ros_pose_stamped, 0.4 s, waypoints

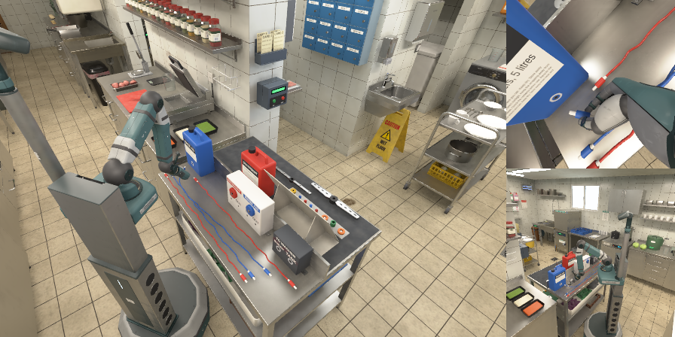R 501 26 62, 69 54 -48, 7 -71 -70, 4, tips 17 32 124, 16 58 125, 7 45 62. Base. Camera -549 -802 1138, 72 26 -64, 34 -94 1
pose: {position: {x: 0.5013, y: 0.0265, z: 0.0620}, orientation: {x: -0.854, y: 0.110, z: -0.356, w: 0.363}}
gripper: {position: 0.0042}
thumb: {thumb_x: 0.0167, thumb_y: 0.0324, thumb_z: 0.1240}
index: {index_x: 0.0158, index_y: 0.0584, index_z: 0.1251}
middle: {middle_x: 0.0066, middle_y: 0.0449, middle_z: 0.0623}
base: {forward: 0.0000, left: 0.0000, turn_left: 0.000}

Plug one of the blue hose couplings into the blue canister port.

pose: {position: {x: 0.5195, y: 0.0434, z: 0.0655}, orientation: {x: -0.783, y: 0.307, z: -0.357, w: 0.406}}
gripper: {position: 0.0000}
thumb: {thumb_x: 0.0176, thumb_y: 0.0424, thumb_z: 0.1210}
index: {index_x: 0.0171, index_y: 0.0488, index_z: 0.1218}
middle: {middle_x: 0.0066, middle_y: 0.0449, middle_z: 0.0622}
base: {forward: -0.0002, left: 0.0000, turn_left: 0.000}
